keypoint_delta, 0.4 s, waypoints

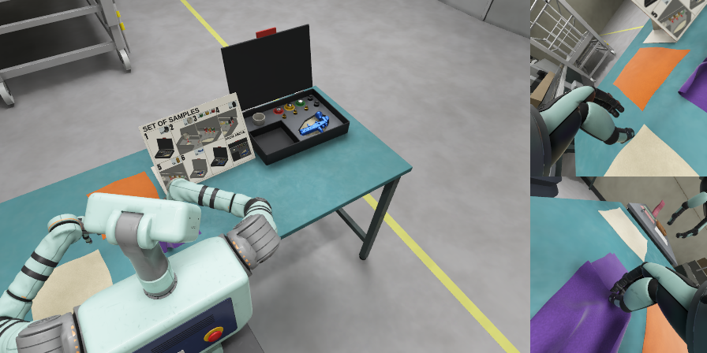R -375 1153 751, 0 100 0, -87 0 -49, 0, tips 13 36 103, 18 47 104, 3 44 103. L -581 1032 658, 0 100 0, 39 0 -92, 32, tips 12 -18 104, 18 -62 105, 3 -62 105. Base. Camera 1180, 0 75 66, 100 0 0

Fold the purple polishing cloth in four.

R500477499500500500500500500t501513494i499489496m500499499 L500500500500501500500500500t500500500i500500500m500500500
